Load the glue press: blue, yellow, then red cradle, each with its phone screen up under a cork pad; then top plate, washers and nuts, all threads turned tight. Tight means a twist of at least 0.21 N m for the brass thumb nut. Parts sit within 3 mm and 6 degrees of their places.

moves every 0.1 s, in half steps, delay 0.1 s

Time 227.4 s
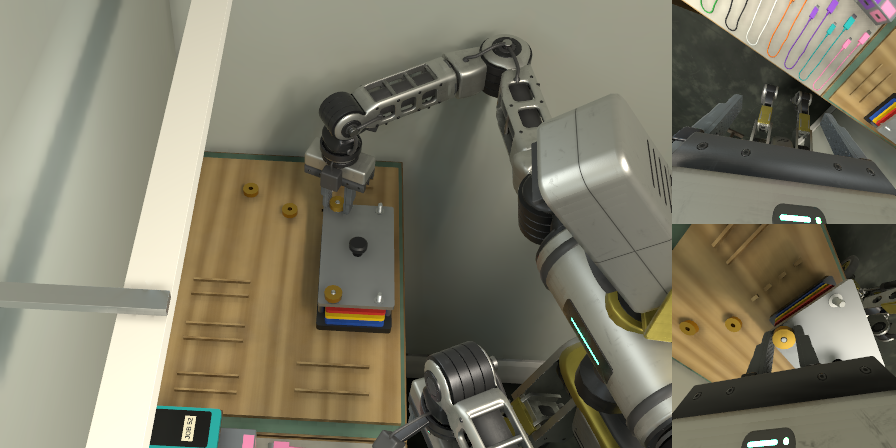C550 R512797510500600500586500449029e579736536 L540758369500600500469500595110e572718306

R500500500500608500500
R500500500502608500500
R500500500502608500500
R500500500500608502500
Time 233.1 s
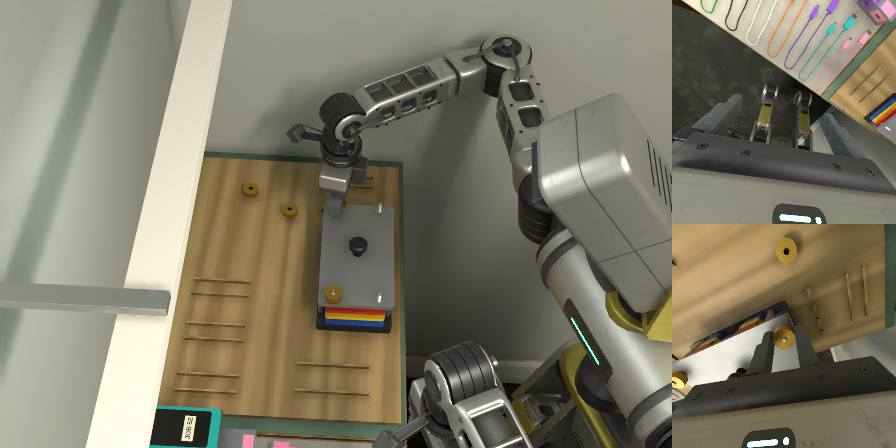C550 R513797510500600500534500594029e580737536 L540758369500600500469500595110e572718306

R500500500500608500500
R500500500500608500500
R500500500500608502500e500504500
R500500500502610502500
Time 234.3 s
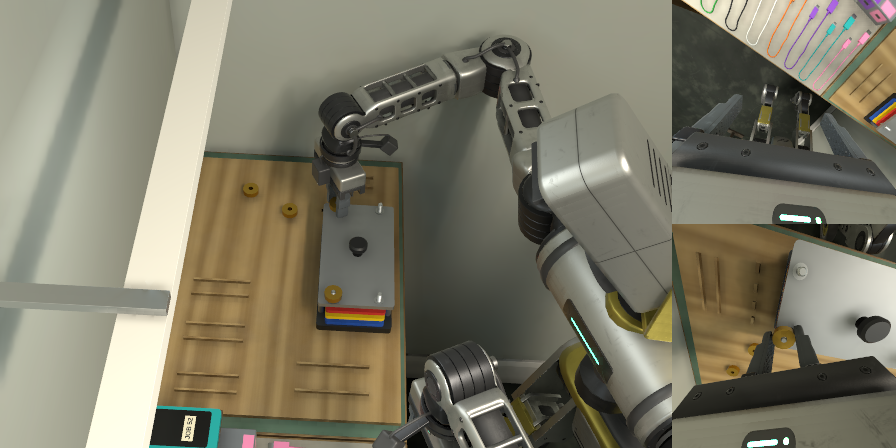C550 R512798510500600500531499405029e579736536 L540758369500600500469500595110e572718306

R500500500502608500500e502502502
R502500500502610500500
R502500500502610500500
R500500500502608500500e498504500
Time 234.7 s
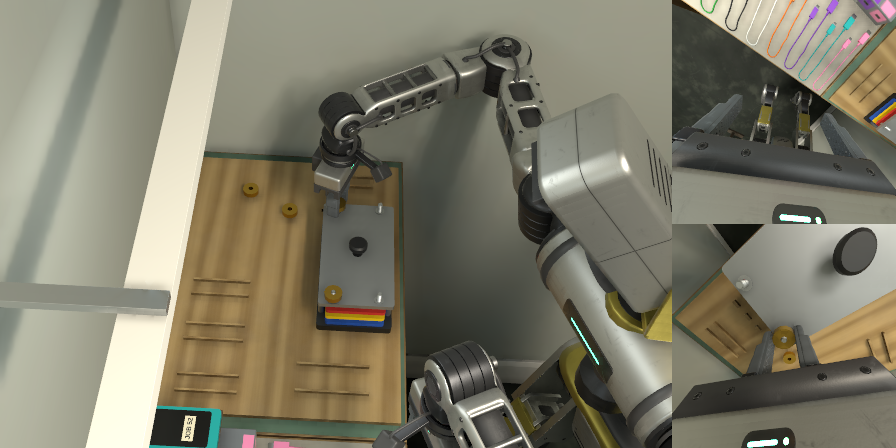C550 R512798510500600499451499413029e579736536 L540758369500600500469500595110e572718306

R500500500502608500500
R500500500502608500500
R500500500500608500500
R500500500500608500500
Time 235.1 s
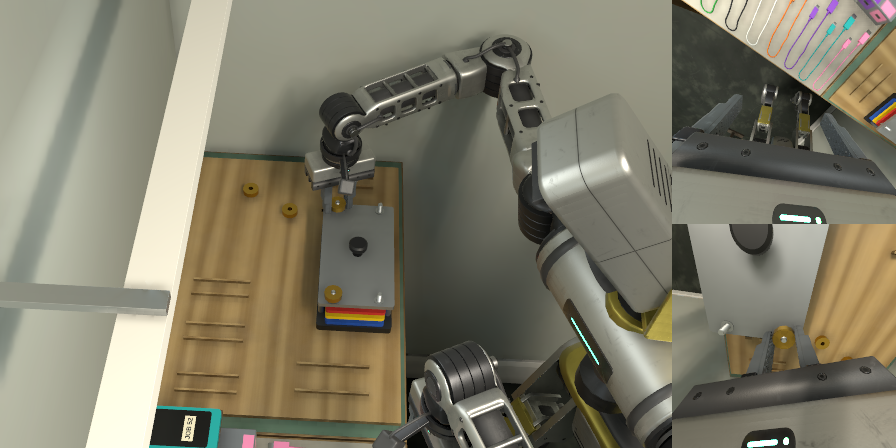C550 R512798510500600500403500477029e580736536 L540758369500600500469500595110e572718306

R500500500500608500500e498506500
R500500500500606500500
R500500500500586500500
R500500500500560500510
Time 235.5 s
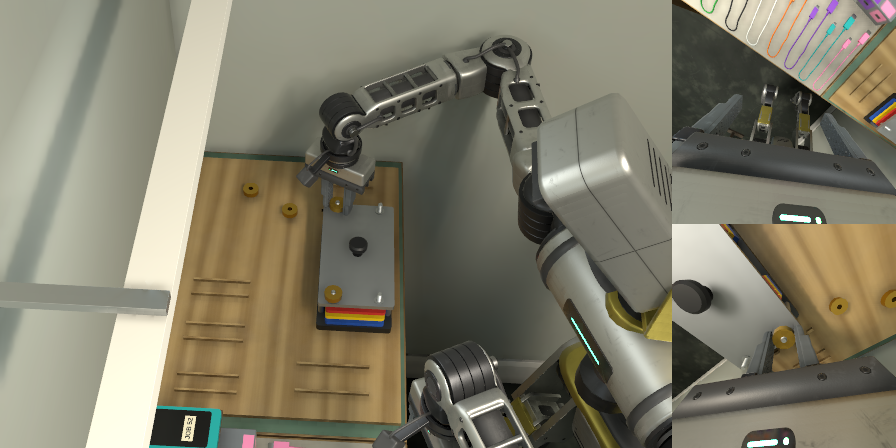C550 R512798510500600500417500556029e580737536 L540758369500600500469500595110e572717306

R500500500500532500500
R500500500500512500500
hold
hold
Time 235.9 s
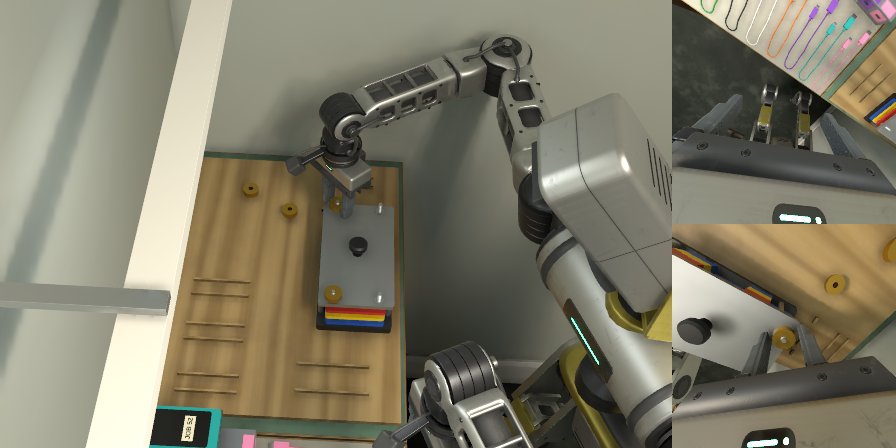C550 R512798510500600500437500577039e580736536 L540758369500600500469500595110e572717306

hold
R500500500500476500500
R500500500500452500500
R500500500500428500500
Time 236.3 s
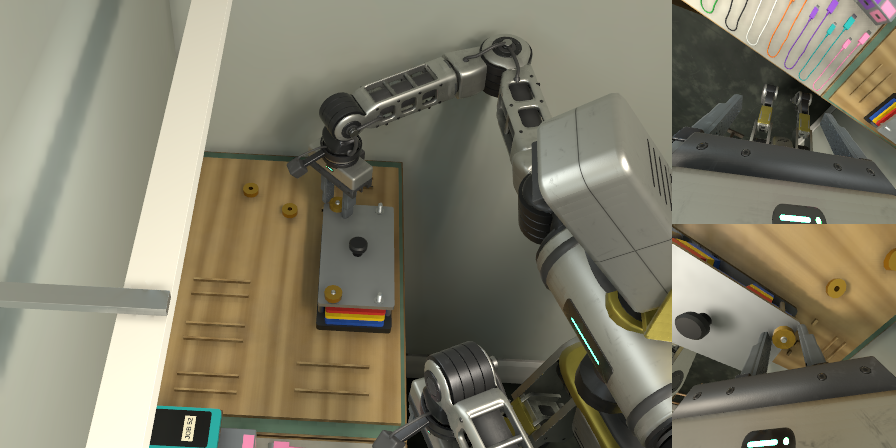C550 R512798510500600500427500569039e580736536 L540758369500600500469500595110e572717306

R500500500500408500500e500502500
R500500500500400500500
R500500500500398500500
R500500500500398500500
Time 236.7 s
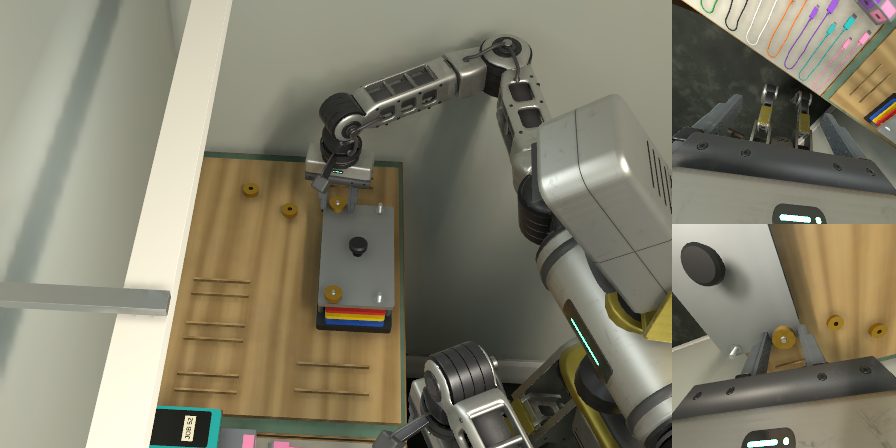C550 R512798510500600500400500507039e580736536 L540758369500600500469500595110e572718306

R500500500500398500500e498506500
R500500500500396500500
R500500500500396500500
R500500500500398500500
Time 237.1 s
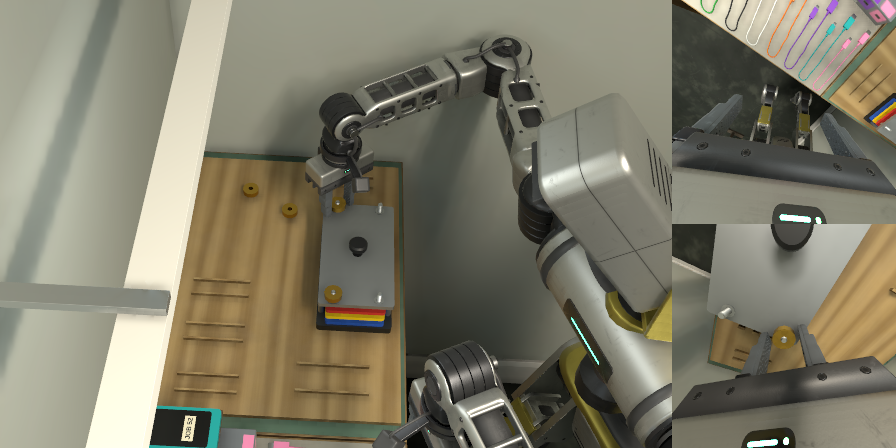C550 R512798510500600500425500434039e580737536 L540758369500600500469500595110e572717306

R500500500500398500500
R500500500500398500500e498508500
R500500500500398498500
R500500500500398500500
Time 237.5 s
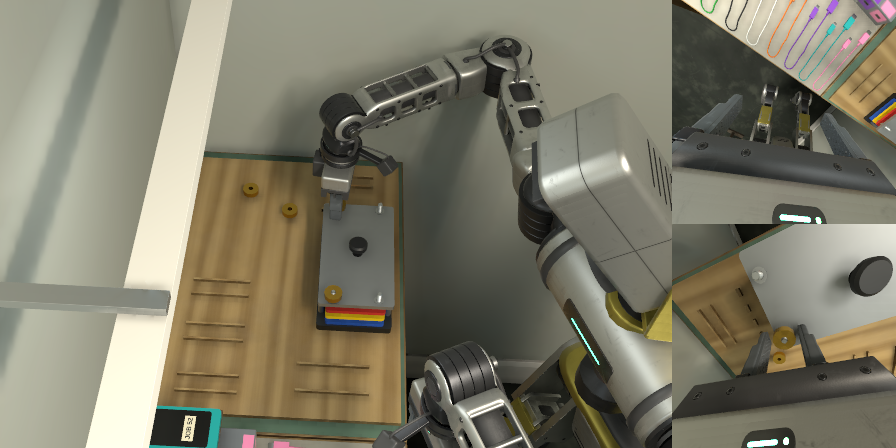C550 R512798510500600500493500400039e580737536 L540758369500600500469500595110e572717306

R500500500500398500500
R500500500500398500500
R500500500500398500500
R500500500500396500500e500504500
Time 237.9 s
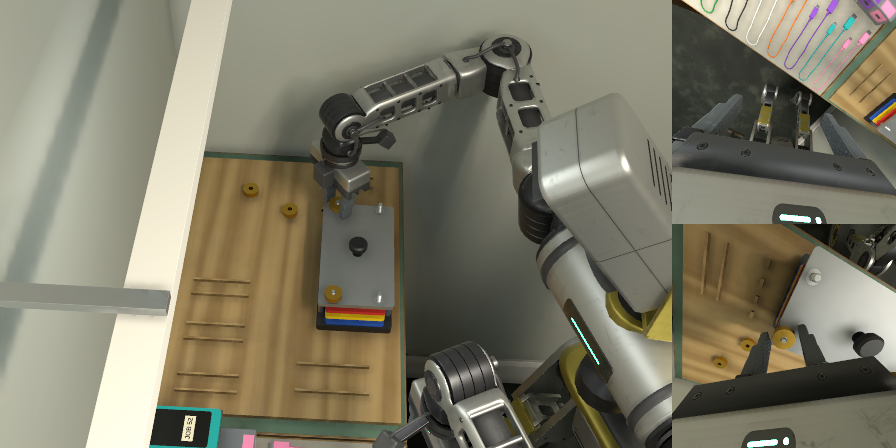C550 R512798510500600500565500424039e579736536 L540758369500600500469500595110e572717306

R500500500500396498500
R500500500500398498500
R500500500498398500500
R500500500498398500500
